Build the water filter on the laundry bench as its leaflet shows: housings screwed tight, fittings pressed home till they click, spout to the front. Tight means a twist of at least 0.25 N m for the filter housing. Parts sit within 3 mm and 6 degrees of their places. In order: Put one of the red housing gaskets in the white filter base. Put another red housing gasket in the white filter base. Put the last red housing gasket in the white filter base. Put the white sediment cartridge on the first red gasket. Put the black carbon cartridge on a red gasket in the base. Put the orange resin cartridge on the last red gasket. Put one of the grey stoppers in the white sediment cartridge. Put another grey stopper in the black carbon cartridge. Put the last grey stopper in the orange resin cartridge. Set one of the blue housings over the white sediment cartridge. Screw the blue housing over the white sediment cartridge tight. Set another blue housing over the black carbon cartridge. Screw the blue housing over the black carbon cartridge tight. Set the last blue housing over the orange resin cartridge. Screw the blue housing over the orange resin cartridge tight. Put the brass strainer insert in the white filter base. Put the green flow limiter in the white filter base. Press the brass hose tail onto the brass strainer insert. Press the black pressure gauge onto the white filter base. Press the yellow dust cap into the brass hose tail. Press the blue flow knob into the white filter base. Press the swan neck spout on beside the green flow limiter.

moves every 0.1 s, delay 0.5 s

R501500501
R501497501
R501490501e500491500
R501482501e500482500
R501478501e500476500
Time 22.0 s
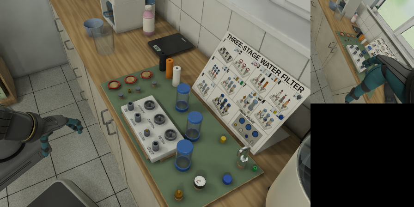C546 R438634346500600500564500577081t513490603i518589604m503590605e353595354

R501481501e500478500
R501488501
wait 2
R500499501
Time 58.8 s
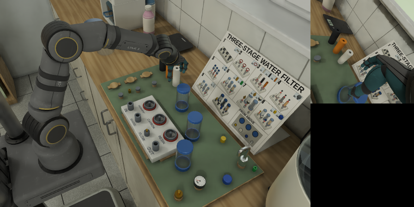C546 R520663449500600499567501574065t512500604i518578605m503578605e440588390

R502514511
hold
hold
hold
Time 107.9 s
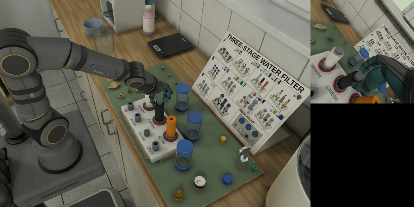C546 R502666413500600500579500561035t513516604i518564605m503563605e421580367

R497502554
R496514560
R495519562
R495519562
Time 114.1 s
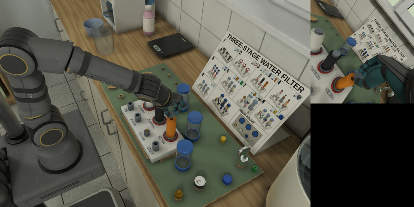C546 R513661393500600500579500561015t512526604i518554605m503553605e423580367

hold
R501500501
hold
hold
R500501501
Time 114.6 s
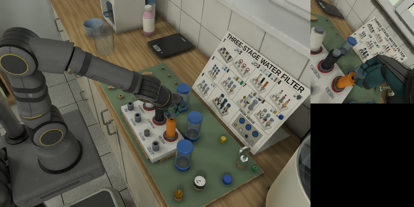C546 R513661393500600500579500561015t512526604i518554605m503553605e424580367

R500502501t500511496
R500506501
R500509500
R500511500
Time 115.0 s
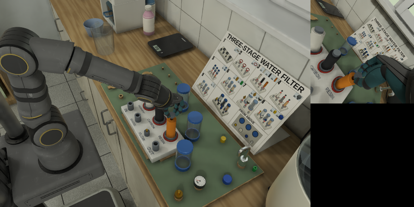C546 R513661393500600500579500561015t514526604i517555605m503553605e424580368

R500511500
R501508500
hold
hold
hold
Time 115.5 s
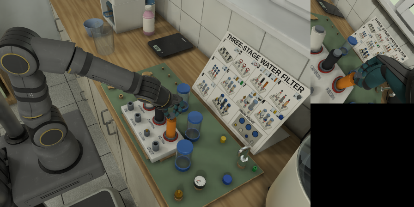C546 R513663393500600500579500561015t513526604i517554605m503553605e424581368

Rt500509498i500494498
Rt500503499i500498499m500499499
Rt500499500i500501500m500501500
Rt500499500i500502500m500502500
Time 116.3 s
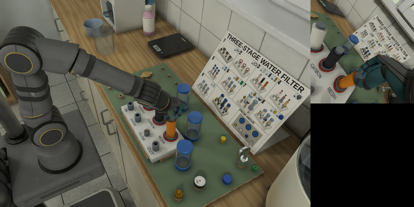C546 R513666393500600500579500561016t513525604i517555605m503553604e426581369

Rt500484500i500515500m500516500
Rt500481500i500518500m500518500
Rt500484500i500515500m500515500
hold
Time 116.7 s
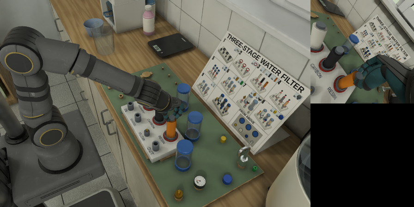C546 R513666393500600500579500561021t513523604i518557605m503556604e426581369

Rt500495500
hold
R501498500
R501488501m501500501
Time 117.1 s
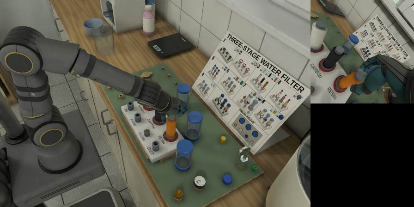C546 R513666393500600500579500561056t513505604i518575605m503574605e426581369

R502478504
R507478520500498500500
R513485537500496500500
R519495553500494500500
R521501560500493500500
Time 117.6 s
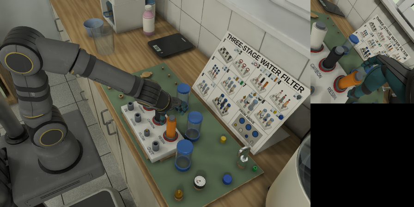C546 R513666393500600500579500561070t512498604i518580605m503580605e426581369

R522504562500492500500
R522505562500492500500
R521506561501493500500
R520507556501494500500
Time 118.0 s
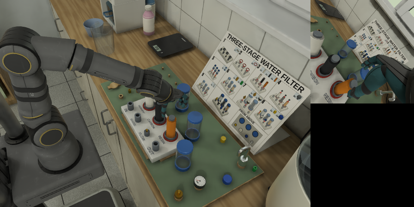C546 R514659399500600500578500562070t512498604i518581605m504580606e425581369

R515512542501495499500e520515526
R509516526
R504513512
hold
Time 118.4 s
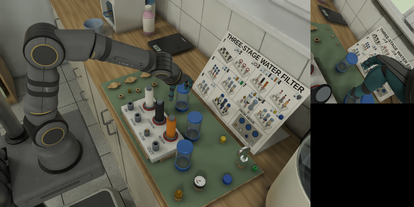C546 R521660419500600499572501569070t512498604i518581605m504580606e435584379

hold
hold
hold
hold
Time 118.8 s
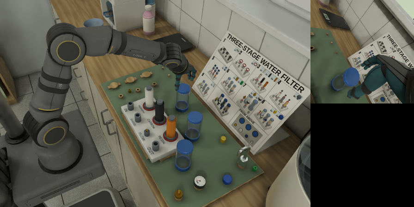C546 R527664435500600500568501574070t512498604i518581605m504580606e443589388

hold
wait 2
R501507499
R500513498
R500518498
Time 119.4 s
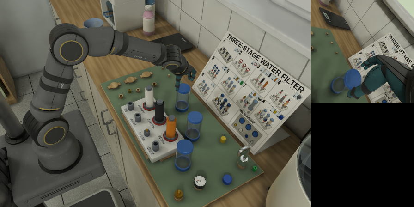C546 R527666437500600500568500574070t512498604i518581605m504580606e444589389

R500517499
R500512500
hold
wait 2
Rt500504500i500497500m500498500
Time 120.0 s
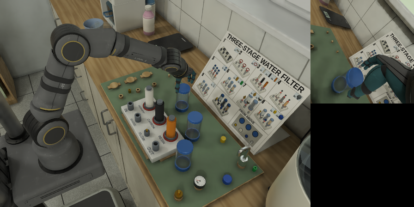C546 R527669436500600500568500574070t512498604i518581605m504580606e445590389

Rt500509500i500491500m500492500
Rt500513500i500488500m500489500
Rt500512500i500488500m500488500
Rt500502500i500499500m500500499
Rt500507500i500496500m500500499
Rt501514499i500492500m500499499
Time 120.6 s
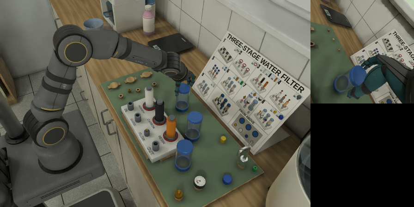C546 R527672436500600500568500574069t513498604i518580605m504580606e446591389

Rt501517498i500489499m500496499
R501498499t501517498i500487499m500494500
R501488499m500493500
R500476499i499487499
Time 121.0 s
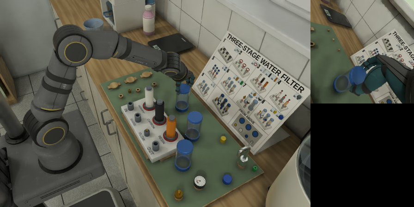C546 R527672436500600500568500574051t513507604i518571605m504570606e446591389

R500459500m500494499
R498448500500499500500
R495440499500495500500
R488439498500490501500
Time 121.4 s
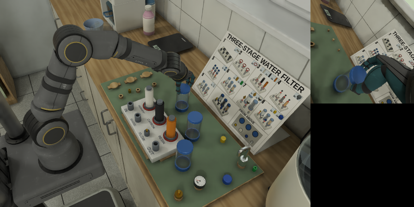C546 R527672436500600500568500574049t513510604i518571605m504571605e446591389

R478442496500483501500
R468448495500475500500
R460458494500468500500
R454468494500463500500
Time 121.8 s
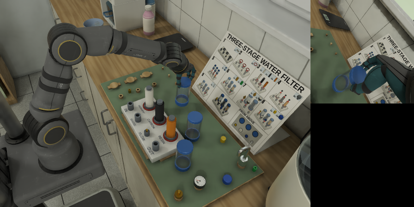C546 R527661436500600500567500574049t513509605i518571605m504570605e442588388

R452477494500461501500
R451484494500460501500
R453492494500462501500
R457500495500465501500
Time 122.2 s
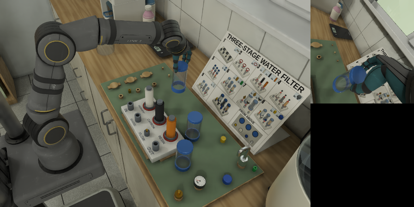C546 R520641435500600500554500584048t513509605i518570605m504570605e437585382

R470509497500475501500
R483516498500486501500
R494514499
R498508500500498500500
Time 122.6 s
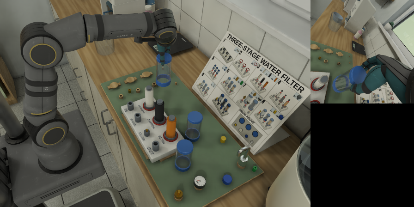C546 R504632433501600500513500599048t513509605i518570605m504570605e432582377

R500503500
hold
hold
hold
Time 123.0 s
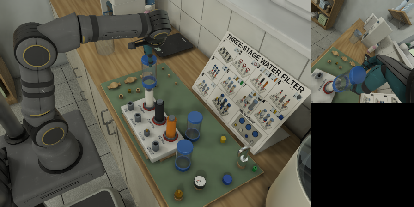C546 R493633432500600500481500598048t513509605i518570605m504570605e430582375

hold
R501501500
R501504500501498500500
R501511500501489500500
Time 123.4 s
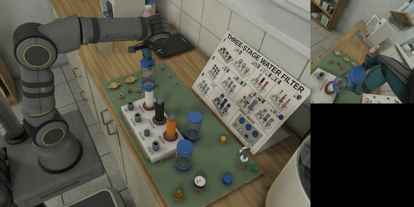C546 R492636432500600500479500598048t513509605i518571605m504570605e430582375

R501518500501477500500
R502527500500462499500
R501534500500450500500
R501537500500442500500
R501536500500440500500e540528533
R501532500500439500500
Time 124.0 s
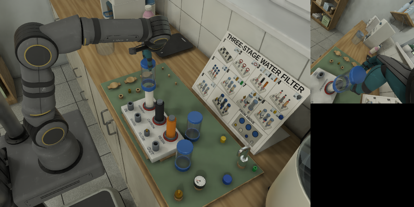C546 R492637432500600501476500597048t513509605i518570605m504570605e430582376

R500528500500441500500
R500520500500448500500
R500513500500459500500
R500506500500475500500
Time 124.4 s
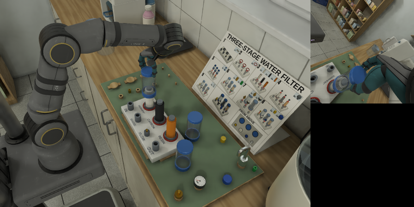C546 R492648432501600501430500571049t513509605i518570605m504570605e442587384

hold
hold
hold
hold
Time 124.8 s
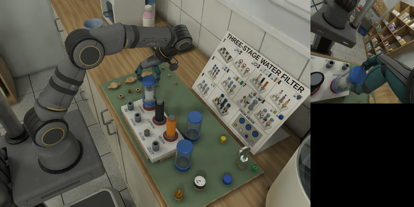C546 R493658432500600501400500510049t513509605i518571605m504570605e452597394

R500500499500500500500
R501501499
R501504499
R501506499
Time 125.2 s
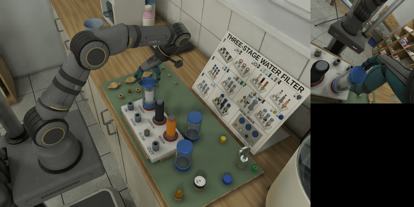C546 R492659432499600501401500488049t513509605i518570605m504570605e454599396

R500505499
hold
hold
hold
R500500499500512500500
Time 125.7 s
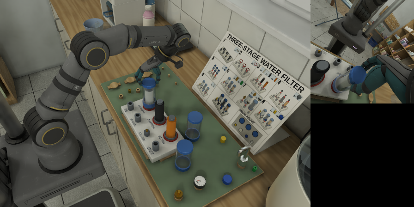C546 R493660432499600501401500488049t513509605i518570605m504570605e454599396

R500500499500526500500
R500500499501543500500
R501500499501556500500
R501500499500564500500
R501499500500567500500t503517498
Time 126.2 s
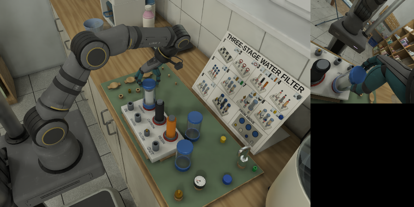C546 R493661432499600501401500488049t512509605i518570605m503570605e454599396

R501499500500568500500
R501500500501568500500
R501500499501567500500
R501500499501567500500
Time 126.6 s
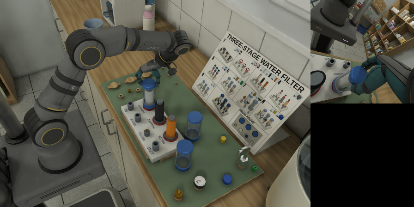C546 R492662432500600501404500529049t512509604i518570605m504570605e451595392

R501500499500565500500
R501500499500563500500
R501500499500555500500
R501500499500547499500
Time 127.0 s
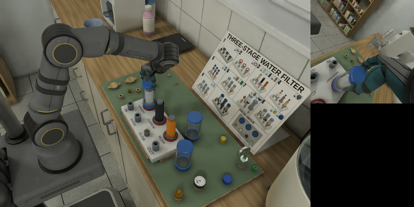C546 R493662432501600500454500589049t513509605i518570605m504570605e440586382

R501500500500541499500
R501500500500538499500
R501500500500537500500
R501500500500538500500
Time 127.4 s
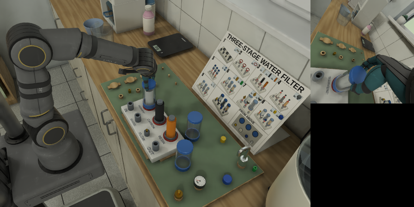C546 R492662432501600499530501595049t513509605i518570605m504570605e425581373

R502500500500539500500
R502500500500546499500
R502500499500555499500
R503500499499563499500
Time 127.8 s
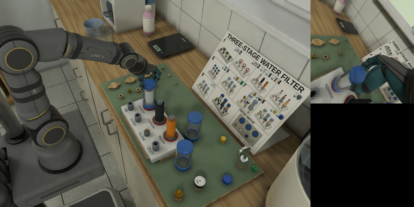C546 R492662432500600498574501567048t513509605i518571605m504570605e419580369

R503500499499567499500
R503500499499568499500
R502500499499568500500
R502500499499568500500
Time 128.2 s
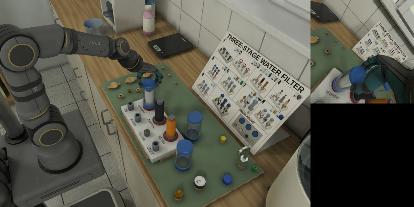C546 R492662432499600499596501527048t513509605i518571605m504570605e419580372

R501500499499568501500
R501500499499569501500
R501500499499568501500
R501500499499561501500
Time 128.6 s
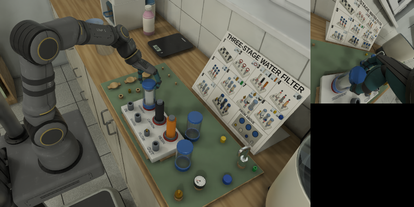C546 R492662432499600499589500454049t513508605i518570606m504570605e430583381

R501500499500550501500
R501500499500534501500
hold
R501500499500507501500
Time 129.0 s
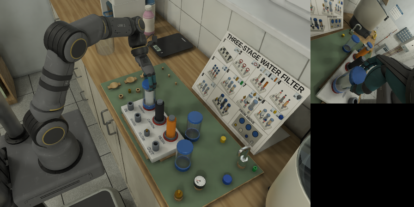C546 R493662432499600500528500404049t512508604i518569606m504570605e443591393

hold
hold
Rt503517498i499490499m501496499
Rt501507500i499496500m500498500
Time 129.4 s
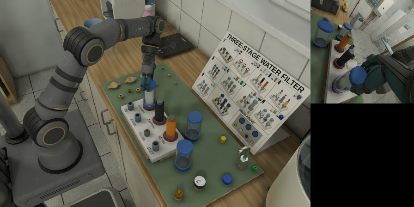C546 R493662432499600500467500406049t512508604i518569606m504570605e451598399

Rt500499500i500501500m500501500
hold
Rt500498500i500502500m500502500
Rt500498500i500502500m500502500
Rt501496500i500504500m500504500
Rt501494500i500505500m500506500
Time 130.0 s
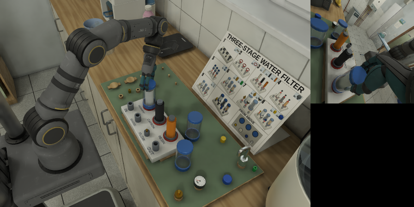C546 R493662432498600500461500408051t511507604i518571606m504571605e451599399

Rt501496500
Ri500503500m500503500
hold
R500499499500491500500
R500499499500478499500
R500499499500461499500
R501499500500446499500
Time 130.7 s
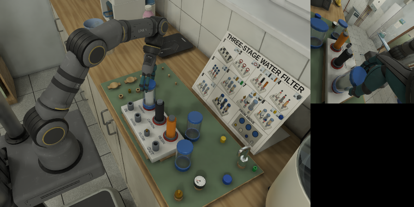C546 R493662432498600500461500408062t512501605i518576606m503577605e451599399

R501499500500436500500
R501499500500432500500
R500499499500431499500
R500499499500431499500
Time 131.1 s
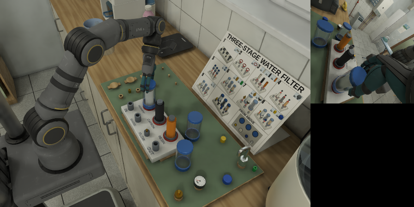C546 R493662432499600500475500403064t512501605i518577606m503578605e450598399

R500499499500430499500
R500499500500431500500
R500500500500432500500
R499500499501434500500
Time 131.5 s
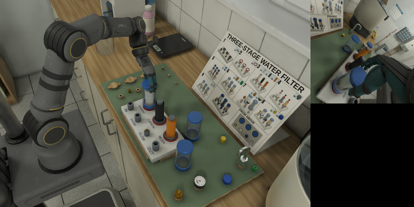C546 R493662432499600500547500412064t512501605i518578606m503578605e441590393

R500499499501441500500
R501498499501450500500
R503498500501458500500
R503499500501462500500
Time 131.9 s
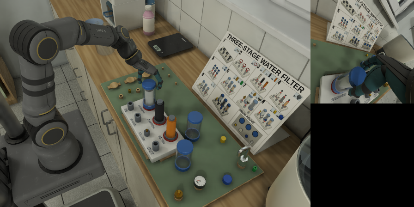C546 R493662432499600499597500475064t512501605i518578606m503578605e428582380

R503499500501463499500
R502499499501463499500
R502499500501462500500
R501499500501459500500
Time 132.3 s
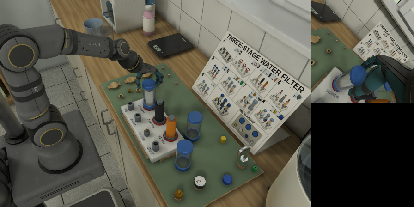C546 R492662432499600499591501541064t512501605i518578606m503578605e419580371

R501499501501449500500
R501499501501440500500
R502499501501433500500
R502499501501430500500
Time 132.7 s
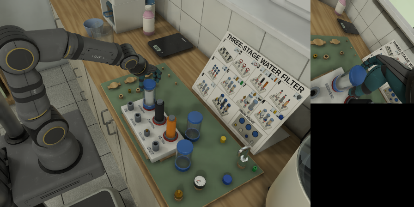C546 R492662432500600499565501576064t512501605i518578606m503578605e420580370

R501500500501430500500
R500501499500430501500
R500501499500430501500
R500501498499433501500
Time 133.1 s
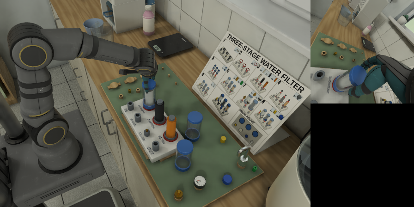C546 R492662432500600499510501599064t512501605i518578606m503578605e427581374

R501500499499442500500
R500500499499455500500
R500500500500473500500e507512513
R500500500500487501500
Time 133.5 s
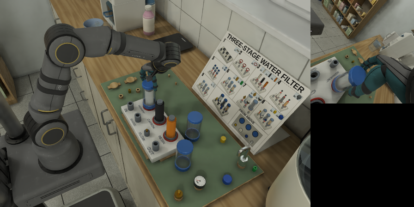C546 R493662432501600500433500575064t512501605i518578606m503578605e443587385

hold
hold
hold
Rt500503500i500498500m500497500
